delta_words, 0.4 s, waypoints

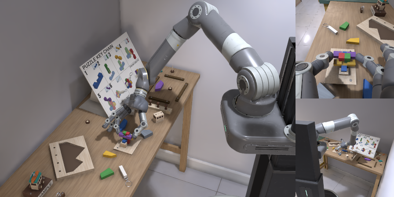R -95 1097 1207, -32 55 -77, -92 1 39, 55, tips 0 -41 176, 30 96 176, 0 38 178, -30 96 176. Base. Camera 1164, 0 60 80, 100 0 0

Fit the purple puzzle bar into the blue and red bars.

R down 11 away 2 cw 1 close 15t500505499i500503499m500493499r500503499 B500500499
